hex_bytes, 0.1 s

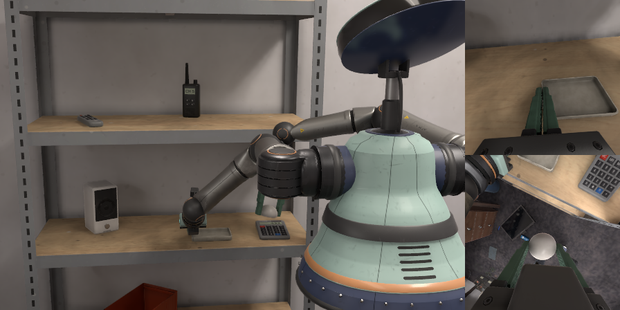R 107 468 1486, -18 98 -8, 87 20 46, 56. L -129 595 1674, -10 57 81, 99 -1 13, 2. Camera 619, 0 20 98, 100 -1 0

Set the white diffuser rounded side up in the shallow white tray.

7EC8438297EA7FB7B454584C80F7C17E97FE813FFF
